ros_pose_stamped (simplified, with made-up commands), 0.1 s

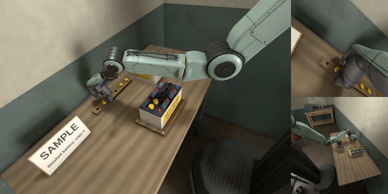R 717 255 30, 0 0 -100, 100 1 0, 12, tips 22 34 129, 23 79 130, 8 52 89, -13 48 79. Base. Camera 239 571 539, 42 -58 -70, -85 -52 -9
pose: {position: {x: 0.7166, y: 0.2546, z: 0.0298}, orientation: {x: 0.704, y: 0.710, z: -0.001, w: 0.001}}
gripper: {position: 0.0124}
thumb: {thumb_x: 0.0218, thumb_y: 0.0338, thumb_z: 0.1287}
index: {index_x: 0.0234, index_y: 0.0785, index_z: 0.1301}
middle: {middle_x: 0.0082, middle_y: 0.0522, middle_z: 0.0890}
ring: {ring_x: -0.0134, ring_y: 0.0482, ring_z: 0.0795}
base: {forward: 0.0000, left: 0.0000, turn_left: 0.000}

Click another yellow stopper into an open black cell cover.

pose: {position: {x: 0.7174, y: 0.2539, z: 0.0197}, orientation: {x: 0.707, y: 0.707, z: 0.000, w: 0.001}}
gripper: {position: 0.0128}
index: {index_x: 0.0234, index_y: 0.0777, index_z: 0.1302}
middle: {middle_x: 0.0082, middle_y: 0.0527, middle_z: 0.0886}
ring: {ring_x: -0.0134, ring_y: 0.0490, ring_z: 0.0792}
base: {forward: 0.0001, left: 0.0000, turn_left: 0.000}
